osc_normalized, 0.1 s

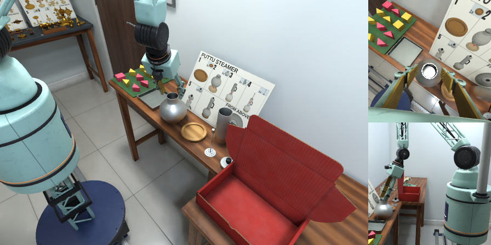R 581 -163 168, 35 18 -92, 45 -89 0, 82. Camera 66 -814 744, 50 54 -68, 74 -67 1

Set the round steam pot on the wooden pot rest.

[0.011, 0.007, -0.034, 0.000, 0.000, 0.000, 0.20]
